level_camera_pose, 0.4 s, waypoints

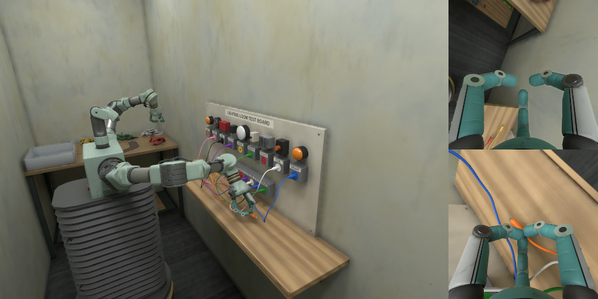R 90 599 925, 39 81 -44, -53 59 61, 1, tips 0 -7 129, 10 3 133, -8 3 133. L -490 356 1813, 1 81 59, 2 -59 81, 23, tips 0 19 133, 16 -10 132, -17 -10 133. Base. Camera 640, -1 31 95, 100 4 0
R523650481539581456447559561001t500500500i500500500m500500500 L378589703501581559502441581023t500500500i500500500m500500500 B500500500

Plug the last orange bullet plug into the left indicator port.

R499647476538581455448559562000t500504498i488496492m511494491 L377589703501581559502441581023t500501500
